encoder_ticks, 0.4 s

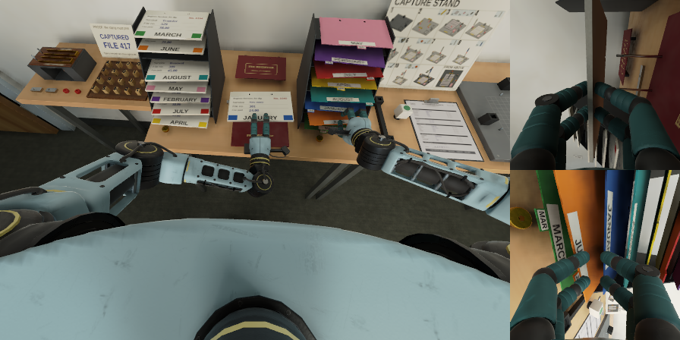R joints 41 70 -77 118 -9 -50 94, 536 -291 109, 87 -5 -50, 50 -3 87, 12, tips 19 -14 131, 19 14 131, -19 14 131, -19 -14 131. L joints 48 15 -106 92 -48 -96 110, 498 10 135, 99 5 9, 9 0 -100, 0, tips 19 5 128, 19 -10 131, -19 -10 131, -19 5 128. Torso joints 700. Base. Head 4 67. Camera 112 1 615, 39 3 -92, 6 -100 0
2515,2848,1171,3396,1942,1477,3115,12,19,-14,131,19,14,131,-19,14,131,-19,-14,131,2591,2216,841,3097,1498,953,3301,0,19,5,128,19,-10,131,-19,-10,131,-19,5,128,700,0,0,2048,2089,2808

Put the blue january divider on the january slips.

2515,2848,1171,3396,1941,1477,3116,12,19,-14,131,19,15,131,-19,15,131,-19,-15,131,2588,2208,842,3081,1500,965,3307,0,19,-5,124,19,19,113,-19,19,113,-19,-11,120,700,0,0,2048,2089,2808
